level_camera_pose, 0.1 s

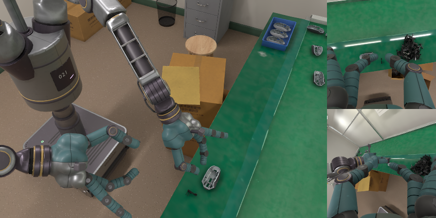R -114 741 433, 88 40 25, -6 62 -79, 59, tips 0 -45 232, 37 164 206, 0 42 235, -37 164 206. L 121 964 537, 45 82 -35, -61 0 -79, 23, tips 0 27 231, 37 -161 210, 0 -24 235, -37 -164 206. Camera 1254, -1 76 65, 100 2 0
R472685358588540525494562421059t500500500i500500500m500500500r500500500 L530741384545582465439500421023t500500500i500500500m500500500r500500500

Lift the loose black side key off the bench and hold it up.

R471686358m500501500r500501500 L530742384545582465439500421022i500496496r500501500
